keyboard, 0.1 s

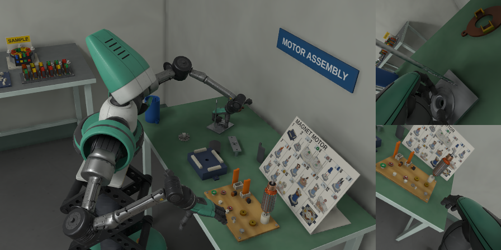R 79 992 941, 1 100 1, 94 -1 35, 96, tips 16 -23 118, 21 116 118, 4 117 119, -12 117 116, -28 113 96. L 210 1152 1790, -12 99 -8, 61 1 -79, 18, tips 17 -23 107, 17 -69 108, 6 -44 68, -10 -41 61, -22 -40 55. Base. Camera 1161, 2 54 84, 100 -3 0

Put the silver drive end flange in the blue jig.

L> r2 x15 thumb 0 -2 -1 index 0 1 0 ring -1 -1 -1
